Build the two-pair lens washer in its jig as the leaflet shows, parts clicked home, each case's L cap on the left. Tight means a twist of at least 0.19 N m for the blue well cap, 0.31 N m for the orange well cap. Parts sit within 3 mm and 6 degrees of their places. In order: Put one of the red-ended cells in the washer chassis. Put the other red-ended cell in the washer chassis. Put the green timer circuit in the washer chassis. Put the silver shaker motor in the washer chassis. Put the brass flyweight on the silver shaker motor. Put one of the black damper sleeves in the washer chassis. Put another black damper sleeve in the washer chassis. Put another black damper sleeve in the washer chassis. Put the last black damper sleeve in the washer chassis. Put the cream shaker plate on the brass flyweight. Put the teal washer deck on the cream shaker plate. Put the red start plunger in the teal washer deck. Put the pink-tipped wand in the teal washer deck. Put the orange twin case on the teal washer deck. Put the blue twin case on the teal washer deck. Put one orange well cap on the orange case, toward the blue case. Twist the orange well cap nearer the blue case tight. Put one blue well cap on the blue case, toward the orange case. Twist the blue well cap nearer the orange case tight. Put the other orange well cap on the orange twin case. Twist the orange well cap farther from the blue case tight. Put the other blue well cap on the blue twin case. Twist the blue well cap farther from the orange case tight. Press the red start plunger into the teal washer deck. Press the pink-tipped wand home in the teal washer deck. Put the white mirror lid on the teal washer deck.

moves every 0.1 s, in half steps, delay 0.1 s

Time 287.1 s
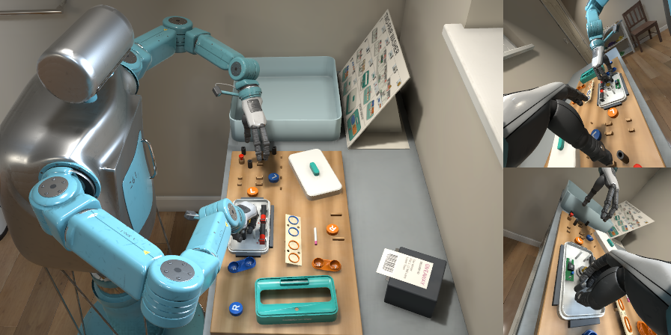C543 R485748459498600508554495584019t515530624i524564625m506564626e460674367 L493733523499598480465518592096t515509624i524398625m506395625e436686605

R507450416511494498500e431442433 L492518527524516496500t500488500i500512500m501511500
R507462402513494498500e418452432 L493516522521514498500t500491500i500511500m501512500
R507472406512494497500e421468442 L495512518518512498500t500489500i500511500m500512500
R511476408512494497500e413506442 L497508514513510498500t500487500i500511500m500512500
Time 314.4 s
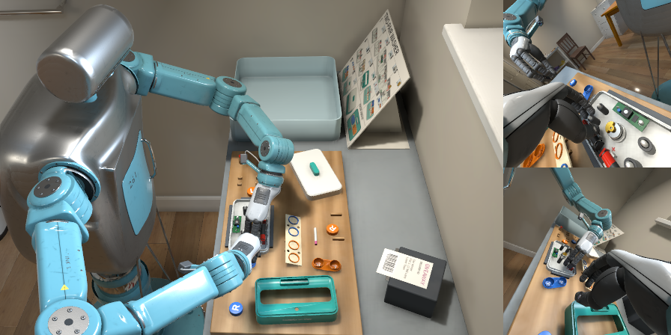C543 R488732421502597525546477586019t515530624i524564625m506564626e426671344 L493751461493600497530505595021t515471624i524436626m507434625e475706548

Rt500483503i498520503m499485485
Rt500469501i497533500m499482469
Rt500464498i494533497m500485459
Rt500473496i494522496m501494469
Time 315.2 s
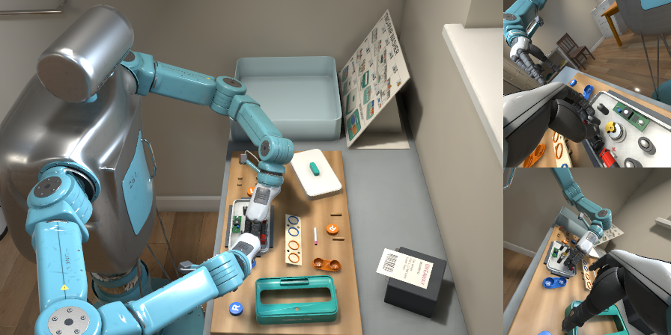C543 R488732421502597525546477586071t515488623i515605624m506543578e426671344 L493751461493600497530505595019t515470624i524436626m507436625e475706548

R514506517498494504500t500508501i500492501 L500476500e508482504
R528510532493490504500t500511501i500489501 L501454509500498500500
R537512540492486506500t500513501i500488500 L502450542498486501500
R540512545493484507500 L501458581493474500500
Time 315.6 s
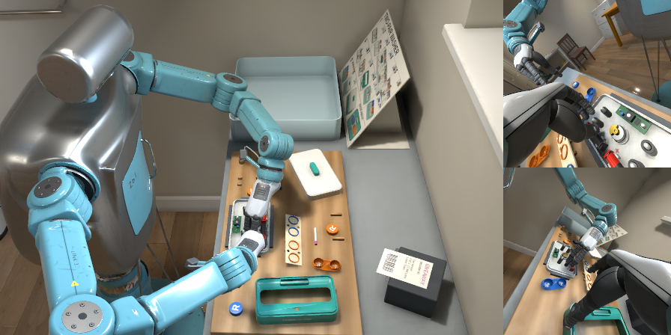C543 R492734426497598522542481589059t515495624i515595626m506543574e437670349 L493745462493600497529505596019t515470624i524436626m507436625e476702553

R539512548493484507500t500505499i500492490 L501468605490466499500
R539512548493484507500t500501498i500488483 L499478614489464502500
R538514547494484509500t501505493i501489484 L500482615489464502500
R540512545494484509500t500510486i501491491e567502561 L500482615489462502500e421478613
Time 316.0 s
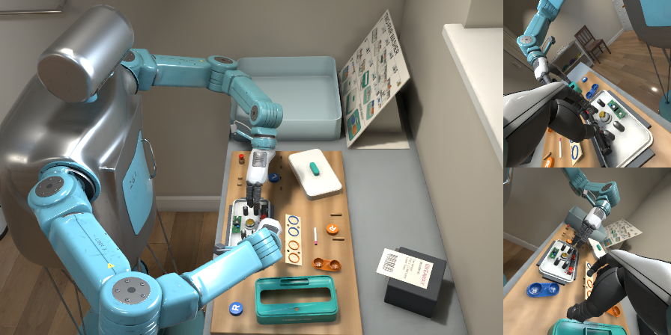C543 R500736436489598516532488594043t515504624i516580613m506543574e453672360 L493738484495599488504512599019t515470624i524436626m507436625e463701579

R540512545494484509500t500511483i501490497 L500482615491462504500e413468604
R540512545493484507500t500509487i500494499 L500484615491464504500e409464590
R540514545494484509500t501510494i501495500 L500486604491468504500
R540516545494484509500t501510498i500497500 L501488588492472506500
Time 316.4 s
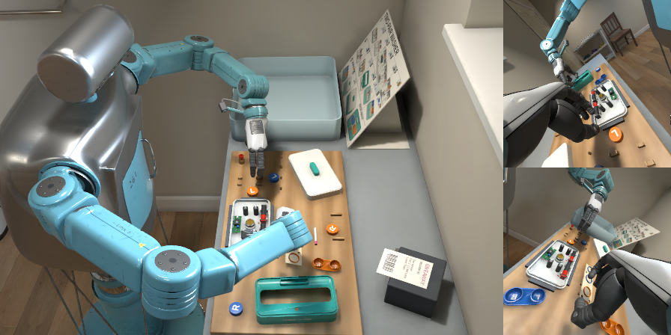C543 R509739445480598509520495598025t516517607i517570607m506543574e466674375 L493734509498598479476519595019t515470624i524436626m507436625e444693599

R540514545496484508500t500501499i500496499m500500499 L501490567493480504500
R539514544497484509500t500498500i500499500m500501500 L501492545497486502500
R534512540497486509500t501500500m500501500 L501496523
R528510532497490507500t501502500m500500501
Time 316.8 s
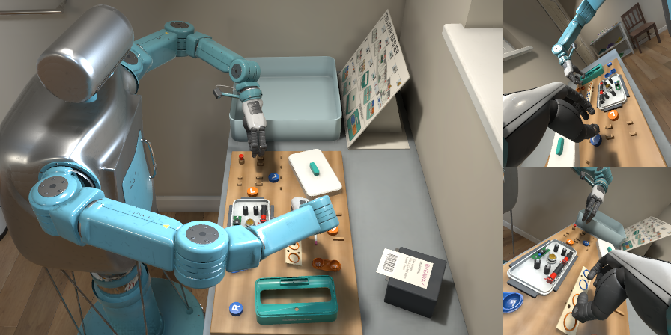C543 R517742455472596504508499600020t516521606i517567607m506544574e474679394 L493732521499597475463523590019t515470624i524436626m507436625e435689605

R517506518497494502500t501505500
Rt500502499i501497499m500499500
R502500499t500506498i501493497m500500497
Rt499500500i500499500m500500499
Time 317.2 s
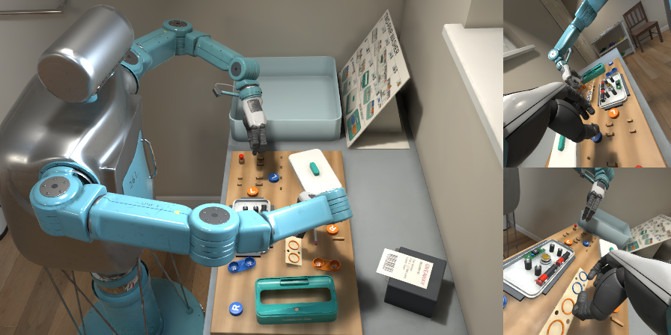C543 R519743458470595501504501600015t517525606i518566607m506543574e476681401 L493732522499597475463523590019t515470624i524436626m507436625e435689605

Rt500501501i499503501m500500501
Rt500499501
Rm500500501
hold
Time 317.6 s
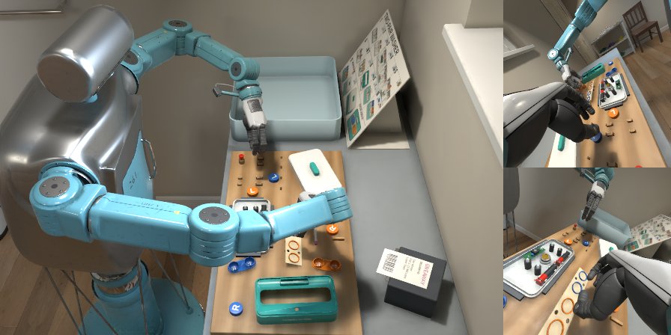C543 R519743458470595501504501600014t517526606i517568608m506543574e476681400 L493732522499597475463522590019t515470624i524436626m507436625e435689605

R500504500
R494524499501502502500
R488548501
R490558499e497528502
